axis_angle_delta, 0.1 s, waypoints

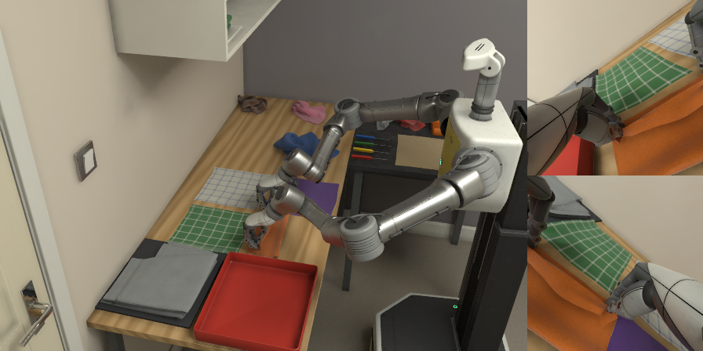R 728 -28 35, 0 1 -100, 100 0 0, 0, tips 18 47 135, 25 57 136, 5 52 135, -11 52 132. L 735 175 34, 0 0 -100, -100 0 0, 0, tips 18 -48 133, 26 -57 137, 6 -54 136, -11 -52 132. Base. Camera 493 1594 1195, 13 -84 -53, -99 -15 0

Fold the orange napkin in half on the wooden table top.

right position: -0.8 -0.1 0.2; rotation: -0.83 0.55 0.06 0.6; thumb: 0.6 4.3 -2.6; index: -0.5 -2.6 -1.3; middle: 0.1 -1.3 -0.8
left position: -0.6 -0.1 0.4; rotation: 0.47 -0.60 -0.65 0.6; gripper: 0.0; thumb: 0.5 -3.9 -2.4; index: -0.8 2.7 -1.4; middle: -0.1 1.5 -0.8; ring: 0.0 0.0 0.0
base: 0.0 0.0 0.0
